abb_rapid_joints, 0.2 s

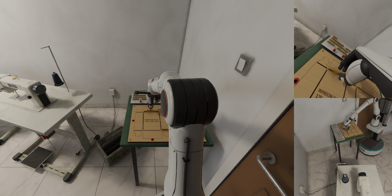R joints 18 15 106 -13 27 4, 668 -182 873, -1 1 -100, 92 -39 -1, 11, tips 21 50 176, 33 82 178, 9 83 177, -14 57 93, -30 56 84. Torso joints 390. Base. Head -23 36. Camera 22 122 1473, 75 -32 -59, -39 -92 0
MoveAbsJ [17.8,14.9,105.9,-13.3,26.5,3.8], vmax, fine, tool0;
g_MoveTo 11.1;
Set_thumb [21.4,50.0,176.3];
Set_index [33.4,81.7,178.1];
Set_middle [8.8,83.1,177.5];
Set_ring [-14.2,57.3,93.4];
Set_little [-30.0,55.7,83.9];
Set_torso [390.1];
Set_base [0.0,0.0,0.0];
Set_head [-22.9,35.9];

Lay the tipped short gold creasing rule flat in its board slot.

g_MoveTo 7.2;
Set_thumb [21.4,49.0,176.3];
Set_index [33.4,82.7,178.0];
Set_middle [8.8,84.1,177.5];
Set_ring [-14.2,57.3,94.4];
Set_little [-30.0,55.7,85.0];
